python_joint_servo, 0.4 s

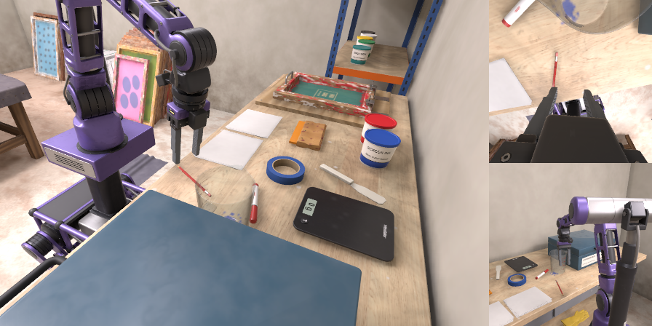R joints 24 16 11 99 -2 76 8, 430 -102 135, -17 6 -98, -35 -94 0, 44. Torso joints 52. Camera 763 -552 493, -31 76 -57, 91 41 5
arm.servo_j([0.415, 0.284, 0.196, 1.725, -0.036, 1.320, 0.144])
arm.gripper.move(0.044)
torso.move(0.052)

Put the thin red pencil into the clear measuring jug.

arm.servo_j([0.340, 0.389, 0.206, 1.741, -0.018, 1.228, 0.295])
